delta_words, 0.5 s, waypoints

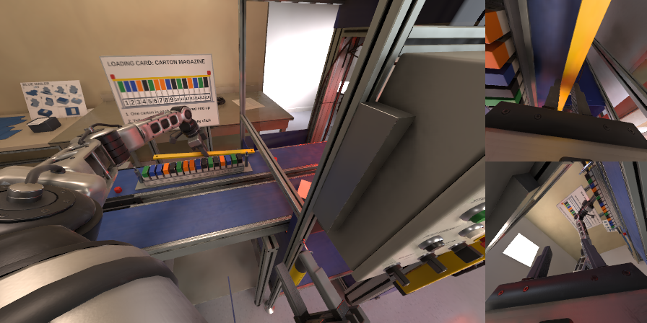R 90 318 111, -41 -26 88, -47 88 4, 57. L -171 428 618, 27 94 19, -20 -14 97, 21. Base. Head 36 38. Camera 1373, 0 61 79, 100 0 0

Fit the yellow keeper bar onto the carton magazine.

R right 0 L right 67 up 10 away 43 tipaway 12 cw 12 tipleft 4 close 10 B500500500 E500500
